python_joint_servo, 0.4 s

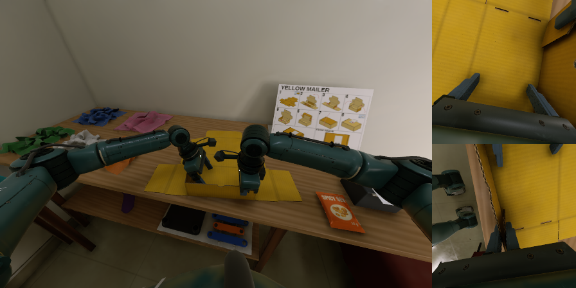R joints 78 25 -81 108 76 -95 -12, 414 -47 57, 9 1 -100, 100 4 9, 10. L joints 73 38 -82 93 92 -67 -37, 488 84 18, 2 -43 -90, -100 -4 0, 100. Torso joints 294. Base. Camera 113 10 458, 80 9 -59, 11 -99 0
right.servo_j([1.358, 0.432, -1.417, 1.877, 1.323, -1.663, -0.205])
right.gripper.move(0.010)
left.servo_j([1.280, 0.669, -1.436, 1.629, 1.602, -1.173, -0.639])
left.gripper.move(0.100)
torso.move(0.294)
base.move(0.000, 0.000, 0.000)

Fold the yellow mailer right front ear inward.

right.servo_j([1.365, 0.421, -1.410, 1.852, 1.341, -1.672, -0.216])
right.gripper.move(0.039)
left.servo_j([1.259, 0.659, -1.454, 1.616, 1.577, -1.153, -0.642])
torso.move(0.293)
